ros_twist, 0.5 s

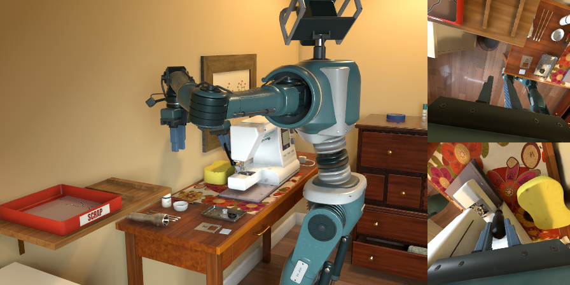R 518 -300 947, -29 -15 -94, 90 -38 -22, 25. L 358 328 1095, 1 0 -100, 1 -100 1, 24. Base. Camera -365 1397 1382, 48 -85 -21, -87 -49 -2

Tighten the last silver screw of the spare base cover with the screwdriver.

right_twist: {linear: {x: 0.001, y: 0.001, z: 0.010}, angular: {x: -0.13, y: -0.08, z: -0.43}}
right_gripper: {position: 0.000}
left_twist: {linear: {x: 0.000, y: 0.000, z: 0.000}, angular: {x: 0.00, y: 0.00, z: 0.00}}
left_gripper: {position: 0.025}
cmd_vel: {linear: {x: 0.000, y: 0.000}, angular: {z: 0.000}}
